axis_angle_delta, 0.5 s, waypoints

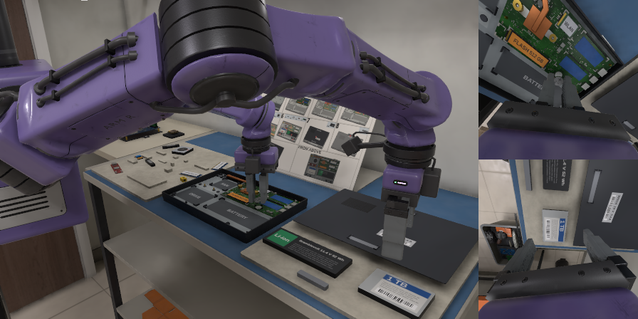R 554 -407 117, 0 0 -100, 87 50 0, 94. L 513 -41 44, 0 0 -100, 71 -71 0, 19. Base. Camera 94 -742 445, 44 83 -35, 87 -48 -4

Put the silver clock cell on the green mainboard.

right position: 0.1 0.1 0.0
left position: 0.3 0.1 -0.9; rotation: 0.37 0.48 0.80 0.7; gripper: 1.3
base: 0.0 0.0 0.0
